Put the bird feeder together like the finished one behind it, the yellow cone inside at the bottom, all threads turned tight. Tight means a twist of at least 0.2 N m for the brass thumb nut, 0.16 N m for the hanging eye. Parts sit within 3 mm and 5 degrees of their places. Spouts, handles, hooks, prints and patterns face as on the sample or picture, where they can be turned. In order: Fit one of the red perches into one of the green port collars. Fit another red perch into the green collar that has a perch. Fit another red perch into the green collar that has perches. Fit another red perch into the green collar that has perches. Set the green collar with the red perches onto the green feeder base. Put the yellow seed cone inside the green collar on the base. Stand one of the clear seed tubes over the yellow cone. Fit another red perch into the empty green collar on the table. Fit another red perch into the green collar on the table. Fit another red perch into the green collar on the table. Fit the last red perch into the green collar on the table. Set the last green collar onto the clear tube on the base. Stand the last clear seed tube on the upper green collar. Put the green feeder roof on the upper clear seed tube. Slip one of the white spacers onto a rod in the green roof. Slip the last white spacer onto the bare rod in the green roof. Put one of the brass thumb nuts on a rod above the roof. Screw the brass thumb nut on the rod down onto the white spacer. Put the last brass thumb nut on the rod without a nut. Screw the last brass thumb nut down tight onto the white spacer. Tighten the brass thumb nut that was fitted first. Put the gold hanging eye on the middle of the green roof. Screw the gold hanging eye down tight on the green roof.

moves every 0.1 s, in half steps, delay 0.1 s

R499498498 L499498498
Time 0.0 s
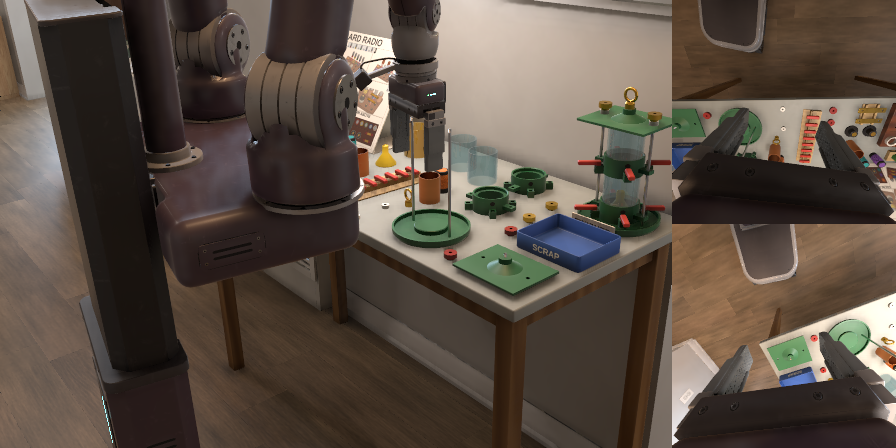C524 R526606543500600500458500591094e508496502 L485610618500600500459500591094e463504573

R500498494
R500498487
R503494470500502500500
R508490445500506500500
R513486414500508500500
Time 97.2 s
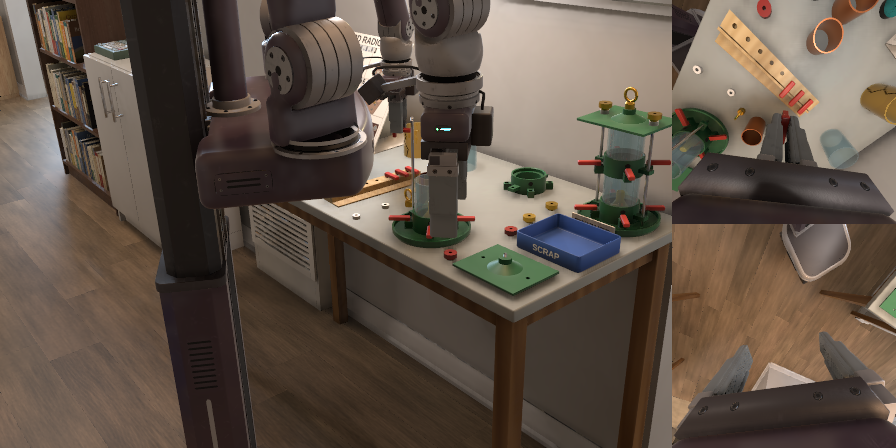C524 R527590452500600500524500597094e498481487 L527636670500600500543500590011e509517642

B497523474
B495538457
B494549445
B494555440
L499502504 B495553441
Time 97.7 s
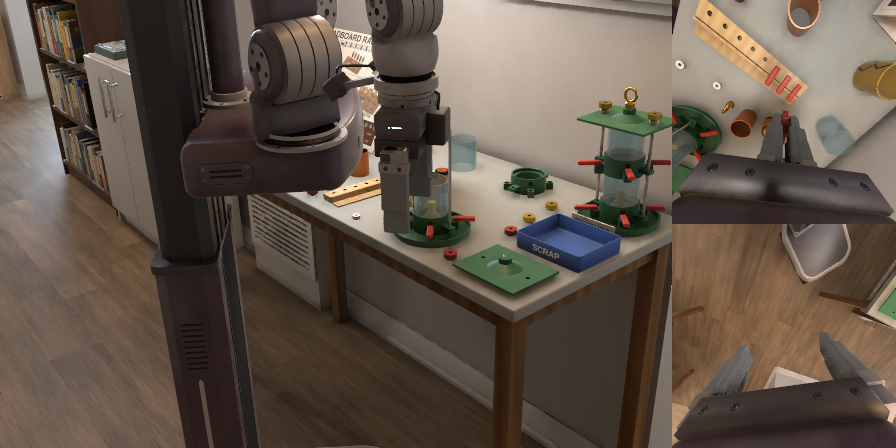C524 R513590459500600500535500594094e488480499 L538636676500600501553499585011e517517651

B496546449
B496533463
B498516480
hold
hold
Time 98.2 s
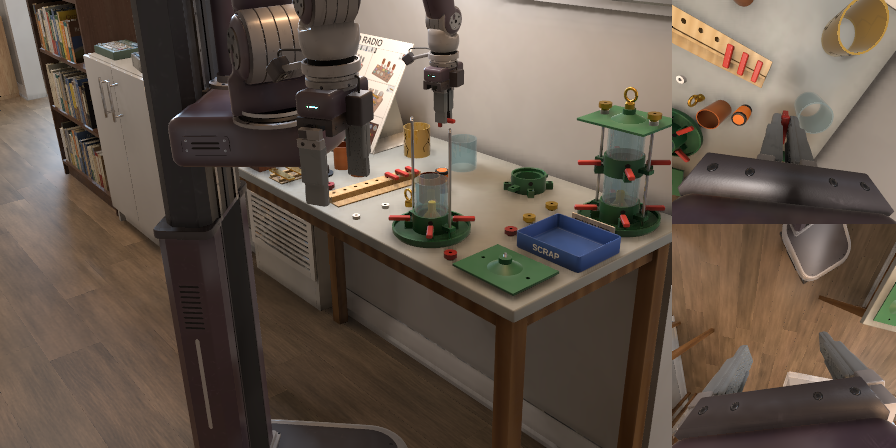C524 R495589476500600499549500587094e478481516 L555637686500600500566500575011e530517662

hold
hold
hold
hold
hold
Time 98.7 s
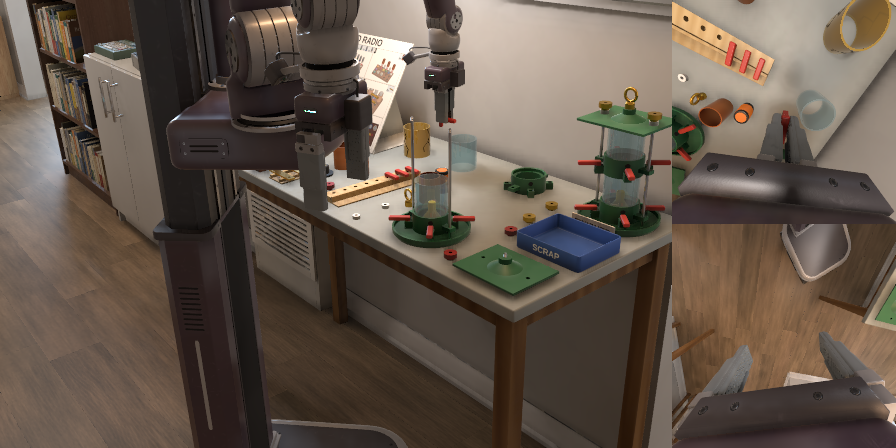C524 R495590474500600500549500587094e477481516 L555636684500600500566500575011e530517662

hold
hold
L501498497500496500500
L508500498500488500500
L520502492500472500500
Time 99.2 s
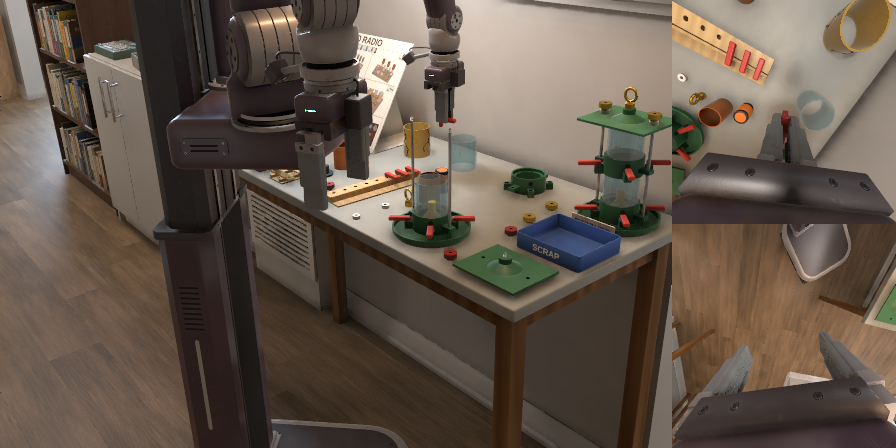C524 R495590474500600500549500587094e478481516 L555636684500600500565500576011e530517662

L533502485500454500500
L550504478500434500500
L561504475499416498500
L568506470499404498500
L572506469499400498500
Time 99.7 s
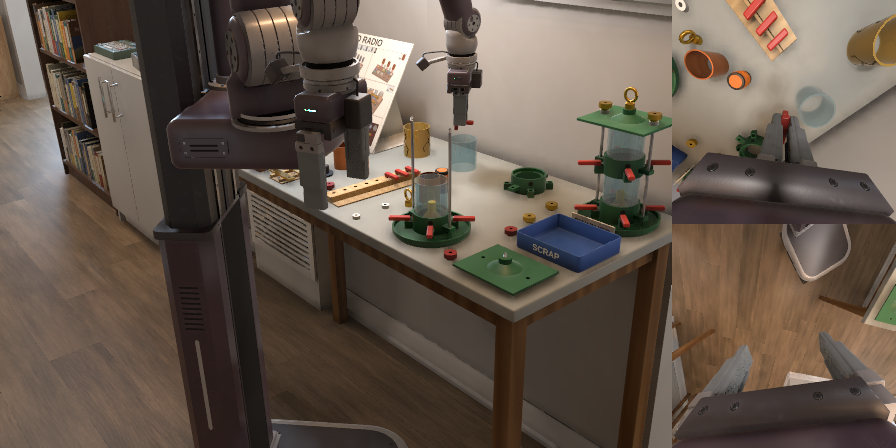C524 R495590474500600500549500587094e477481516 L566637680499600501521500598011e536520659

L573506471499398498500
L573508471499398498500
L573520471499398498500
L572534475499400498500
L569548487501404497500
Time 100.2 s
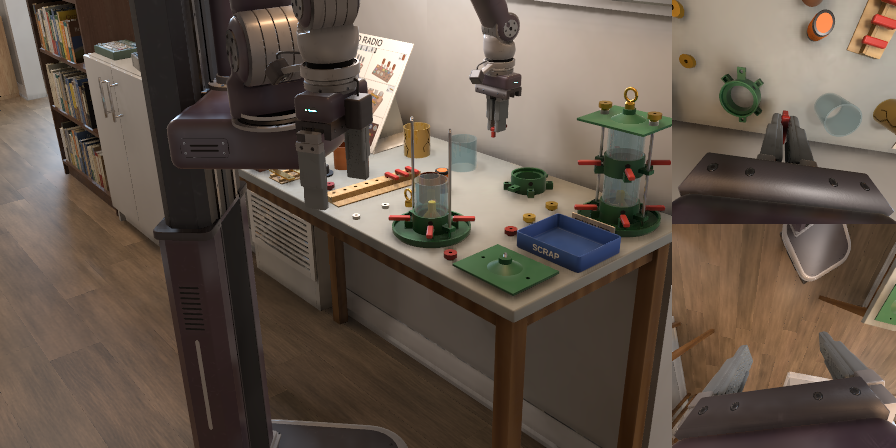C524 R495590474500600500549500587094e477481516 L585640672499600500434499575011e547528653

L564558497501410497500
L548560506501430497500
L530554509501454497500
L513540507499476496500
L503526503
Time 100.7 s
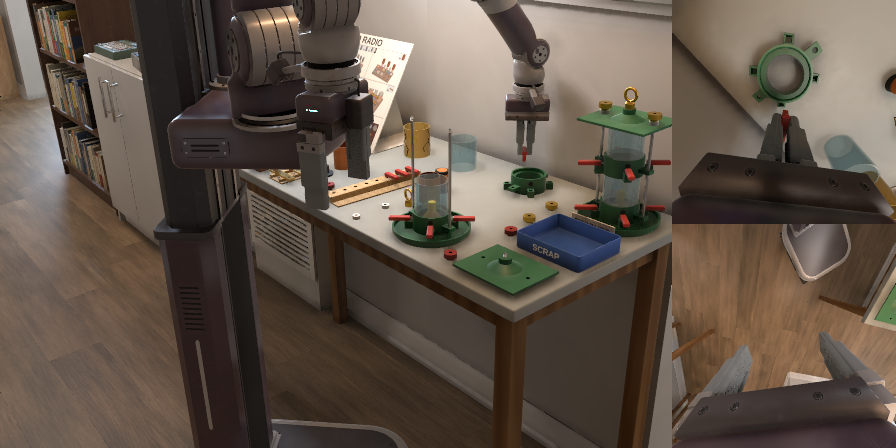C524 R495590474500600500549500587094e477481516 L600655671498600500401498515011e556547652

L498514501501498497500
L498506501502500499500
hold
L500500500
hold
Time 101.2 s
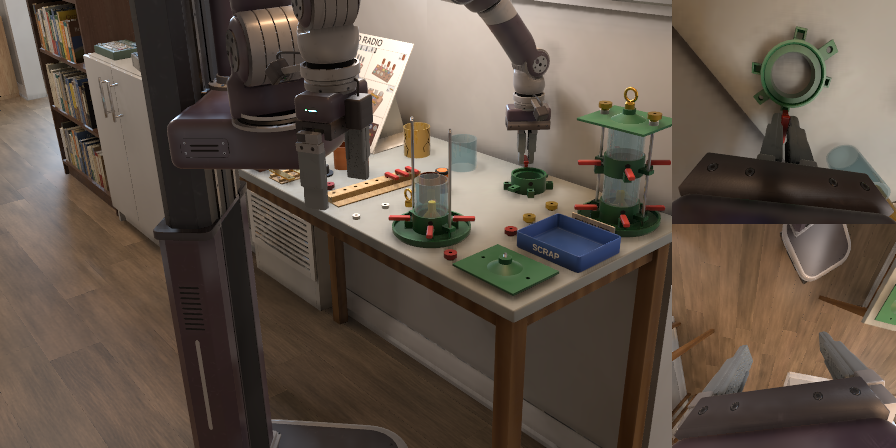C524 R495590474500600500549500587094e477481516 L600659671500600500401500511011e556551653

hold
hold
hold
L496496499
hold
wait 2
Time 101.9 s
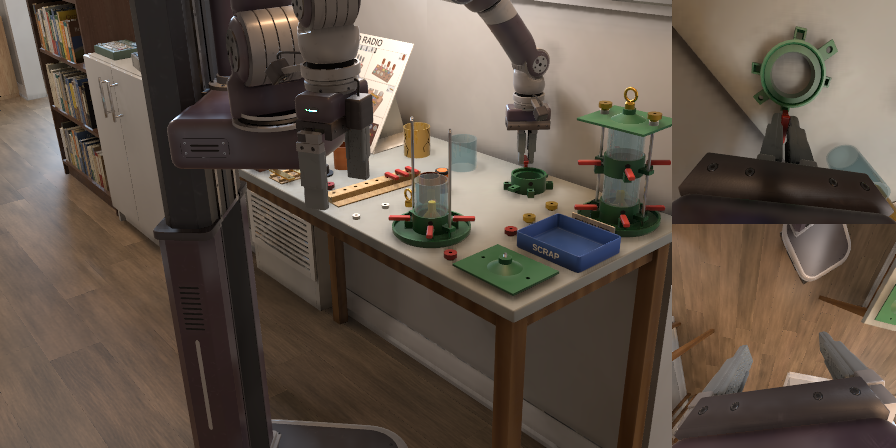C524 R495590474500600500549500587094e477481516 L600659671500600500401500511011e556551653

L498498501
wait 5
L497500497502500499500
L498502494
L498506494502500499500
L499508496502500499500
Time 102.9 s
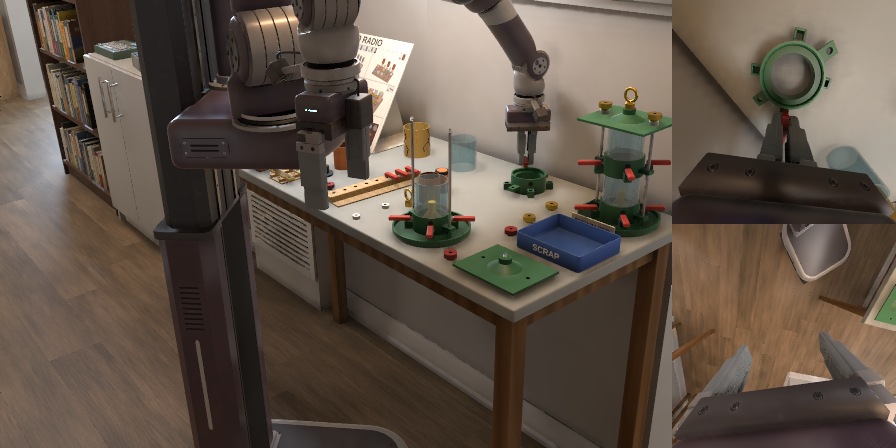C524 R495590474500600500549500587094e478481516 L600660671500600501401500511011e556551652

L497510499502500499500
L498510501
L498508501
L497508499
L497506499
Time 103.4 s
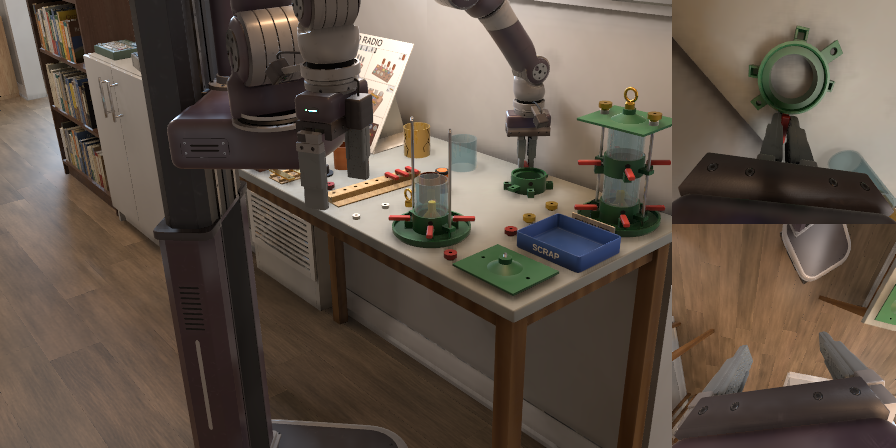C524 R495590474500600500549500587094e477481516 L600663670500600502401500511011e557554652

hold
hold
L498512501
L498524501
L497524499
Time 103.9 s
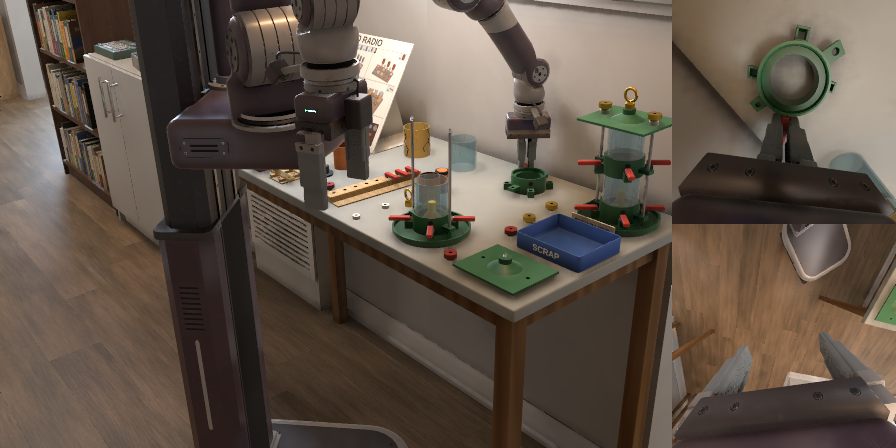C524 R495590474500600500549500587094e477481516 L600664670500600502401500511011e557555652

L497518499
L497516499
hold
hold
L498518501
L498520501
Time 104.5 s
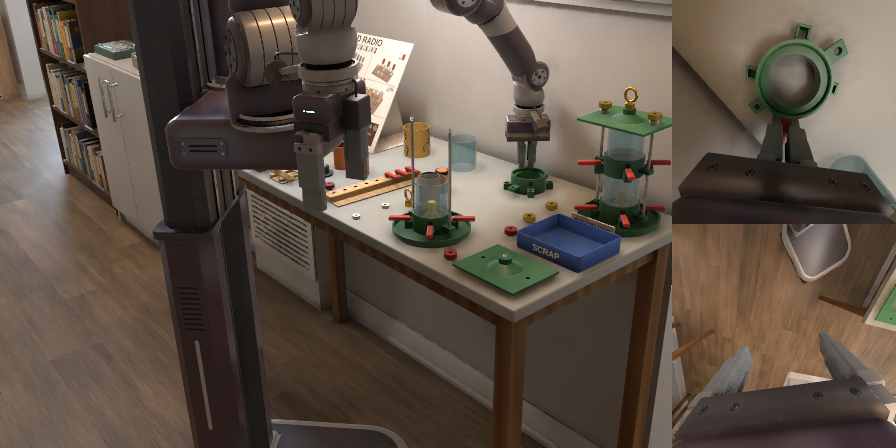C524 R495590474500600500549500587094e478481516 L600665670500600502401500511011e557557652

L498522501
hold
hold
L497510499
L497500499502500499510
L497498499
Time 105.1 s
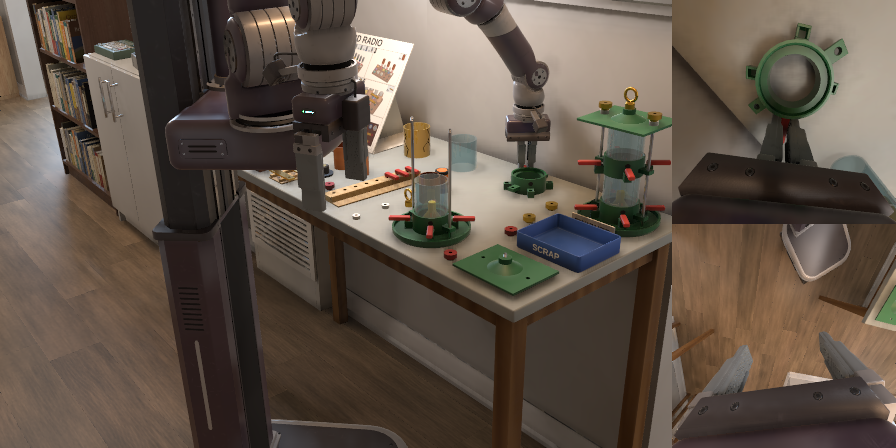C524 R495590474500600500549500587094e478481516 L600665670500600502401500511011e557557652

hold
L498496501500500500500
hold
L498492501
L497484499
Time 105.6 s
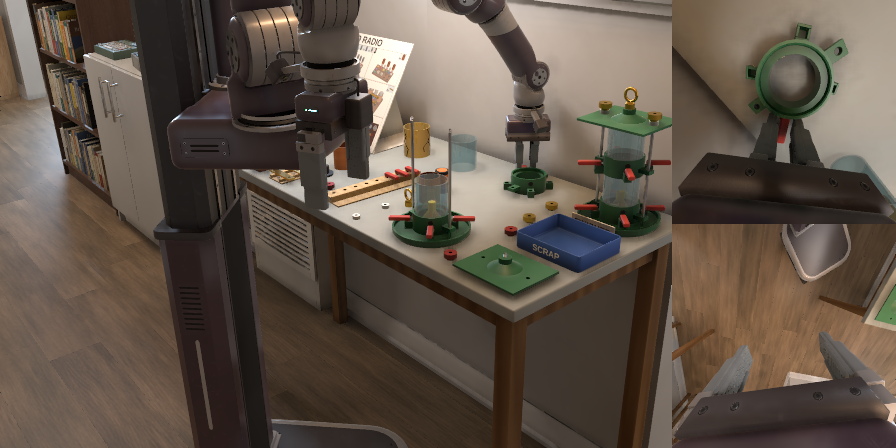C524 R495590474500600500549500587094e477481516 L600665670500600502401500511021e557556652

L494462500500498500500
L484442501500496500500
L459424502500488500500
L430420503500482500500
L399434506498476501500
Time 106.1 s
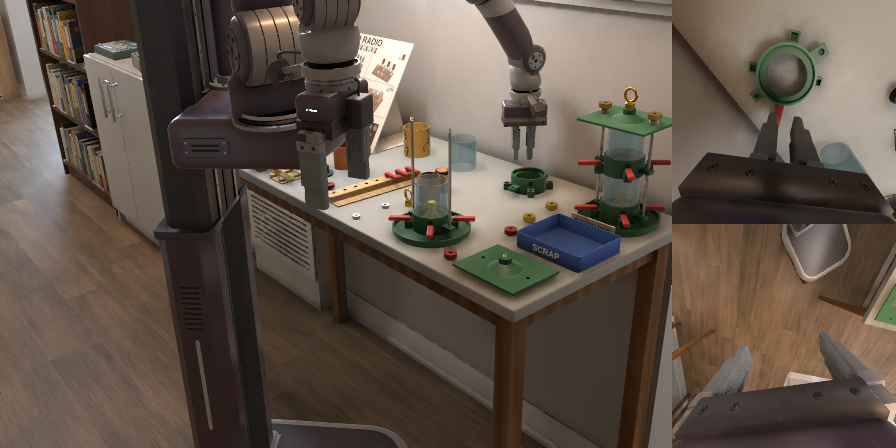C524 R495590474500600500549500587094e477481516 L596654671500600502400500507021e554543652

L377458507499472503500
L364478509499470503500
L361492510499472503500
L358498509499472503500
L358502509499470503500
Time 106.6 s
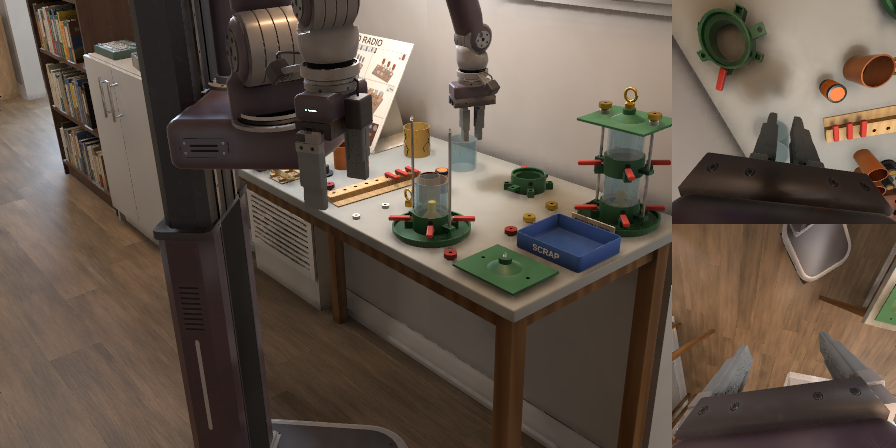C524 R495590474500600500549500587094e478481516 L565644673500600502401501483021e539524656

L358504509498470501500
L361512510498472501500
L375530508499472503500
L395546506499474503500
L428554506501480502500
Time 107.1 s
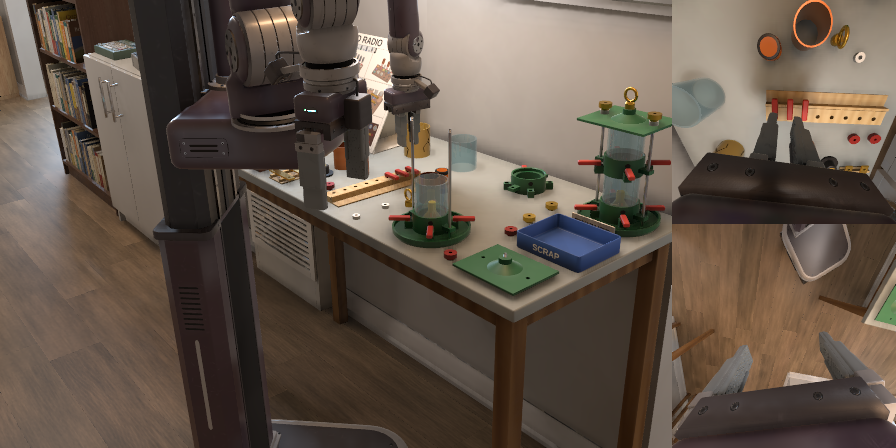C524 R495590474500600500549500587094e477481516 L530647676500600501409500458021e522521667

L459554504501488502500
L484540503
L496526501
L500514500
L500508500
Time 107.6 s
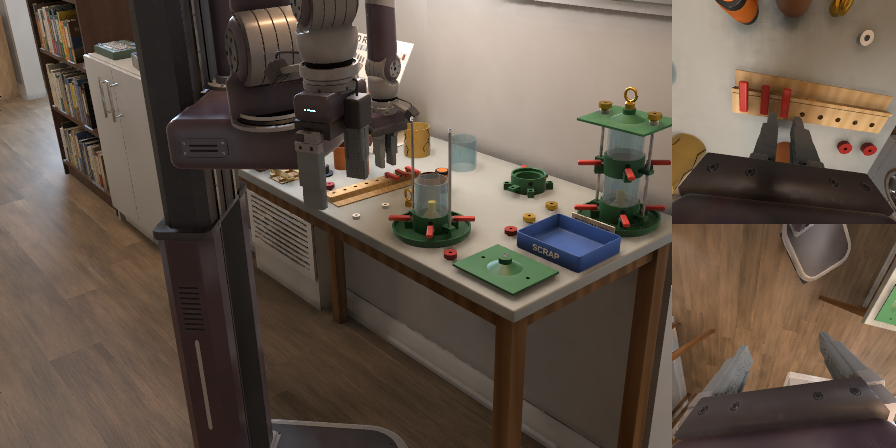C524 R495590474500600500549500587094e477481516 L520659677499600500414500449021e514533668

hold
hold
hold
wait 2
L502500499
hold
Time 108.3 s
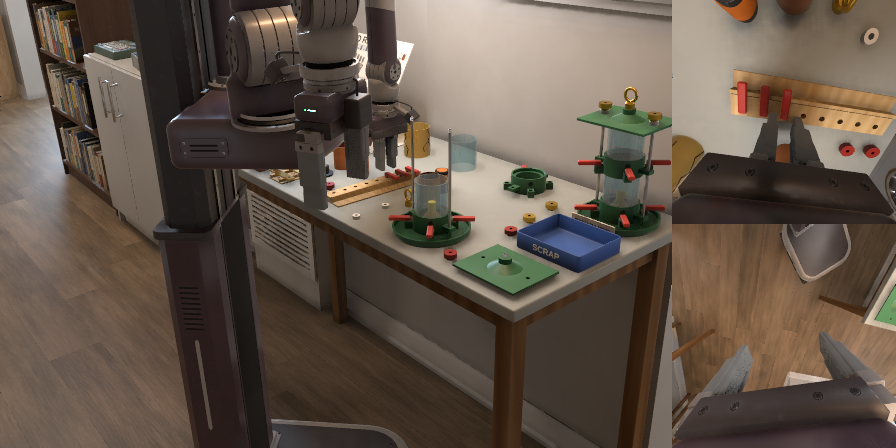C524 R495590474500600500549500587094e477481516 L520660677499600500414499449021e514534668

hold
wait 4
L502500493499494498500
L506502486499492498500
L507506487500492500500
L505508490500494500500
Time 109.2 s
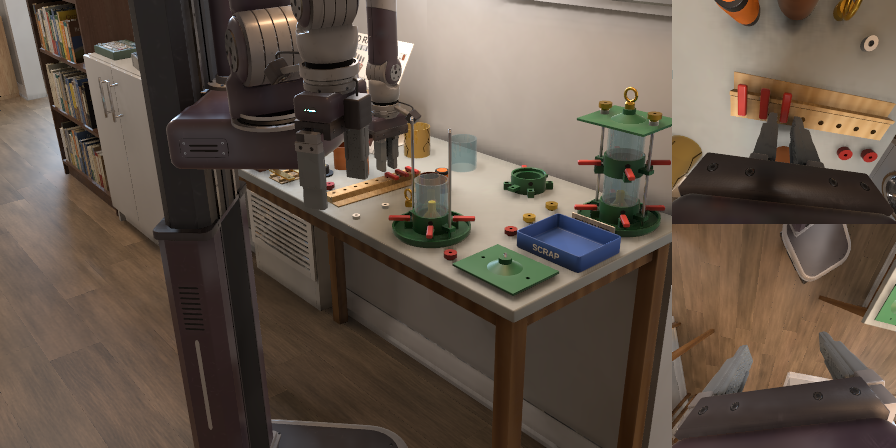C524 R495590474500600500549500587094e477481516 L520661676500600500415500447021e516534669

L502514493
L499522496
L500518500
L500508500
hold
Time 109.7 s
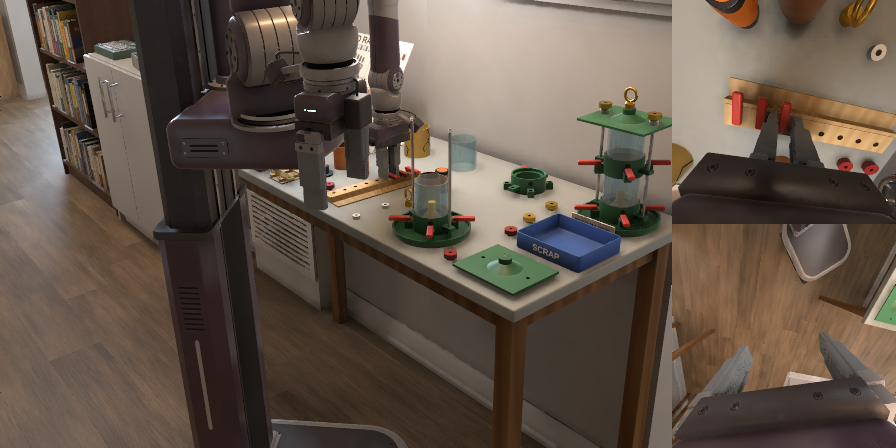C524 R495590474500600500549500587094e477481516 L521665675500600500417500444021e516538668

L499502498500500500479
hold
hold
hold
hold
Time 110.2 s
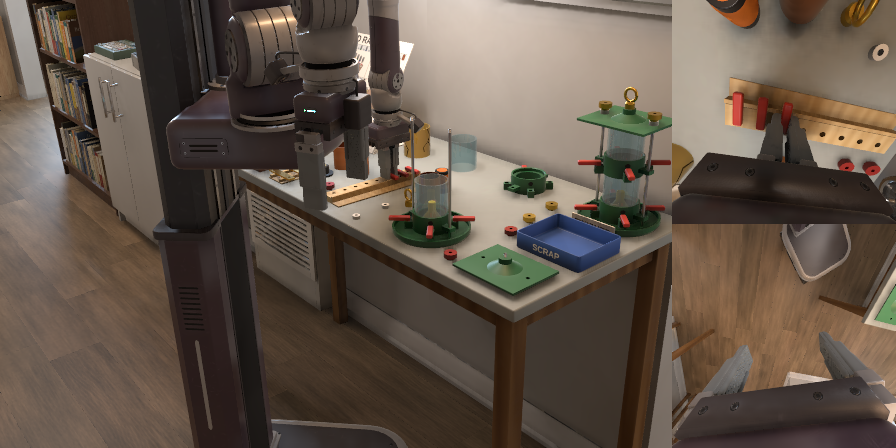C524 R495590474500600500549500587094e478481516 L521665675500600500417500444011e516538668

hold
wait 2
L499496498
L499486498e495488489
Re500502500 L502460499500502500500e488464481
Re500504500 L508436498500510500500e487442471
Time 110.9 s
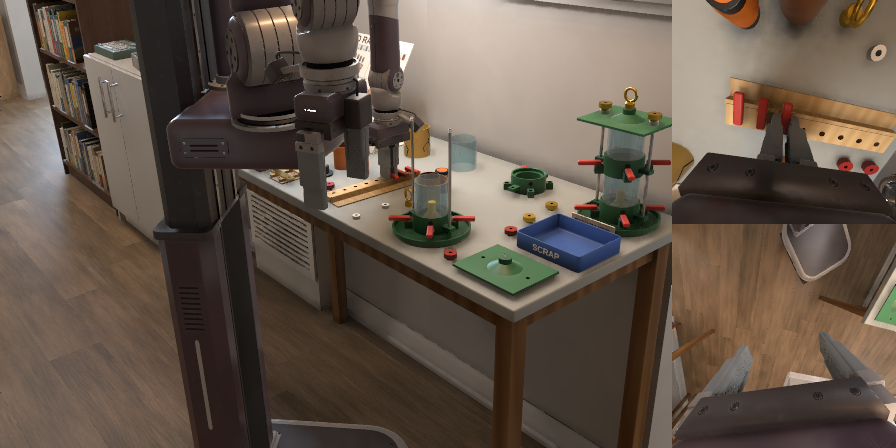C524 R495590474500600500549500587094e477481516 L521664674500600500417500444011e516537667

Re500504500 L527416492500534500500e496428461
Re500502500 L550408485500562500500e509422453
Re500502500 L581420477498584501500e530438455
Re500502500 L605444474498596501500e547462462
L621468473498602501500e556488466
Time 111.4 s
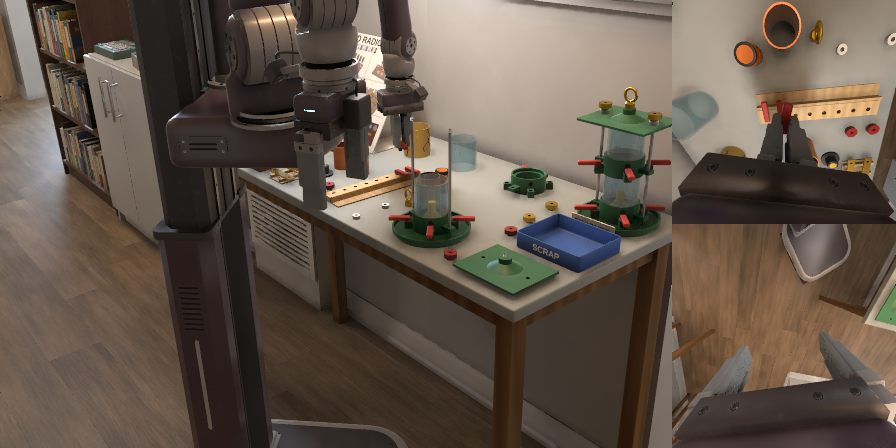C524 R495590474500600500549500587094e477481517 L531644672500600501402500482011e517520656

Re501496497 L629484470497602499500e533502479
Re503496495 L633494469497604499500e565520473
L633498469499604498500
L632504467499604498500
L629508470499602498500
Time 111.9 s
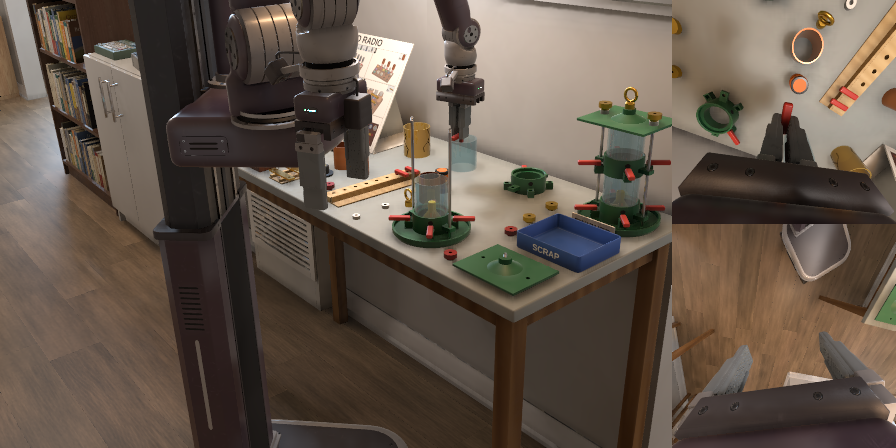C524 R495590474500600500549500587094e477481516 L564640664500600500427500569011e534522648

L618520474499598498500
L600532477499590498500
L570544482499568498500
L541550489499546498500
L518540497499524498500
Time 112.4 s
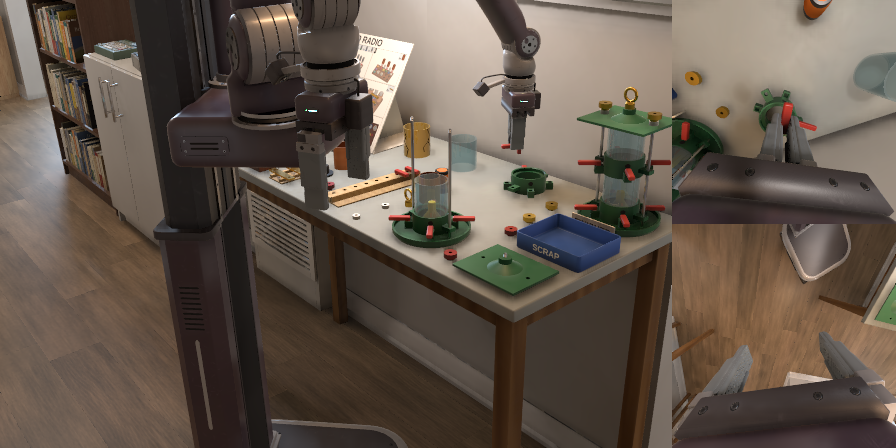C524 R495590474500600500549500587094e477481516 L592647657499600499500501600011e549536643

L504526499
L500516500
L498510501
hold
hold
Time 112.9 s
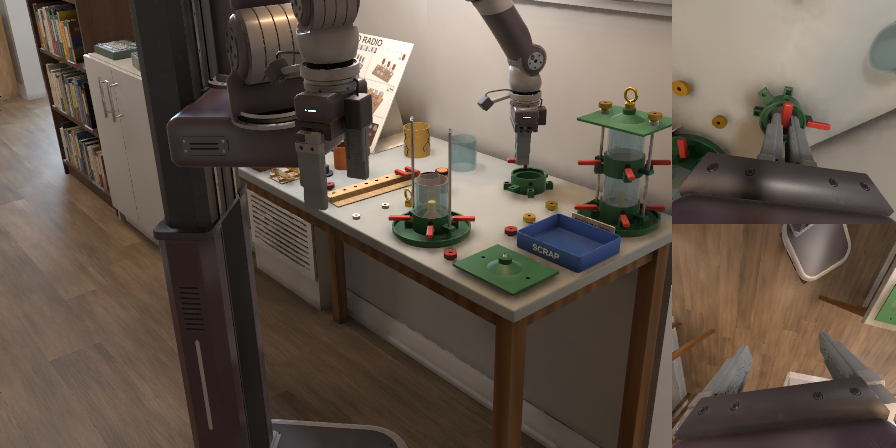C524 R495590474500600500549500587094e477481516 L595654656500600499510501599011e552543644

hold
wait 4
L496496499
hold
L498498501
hold
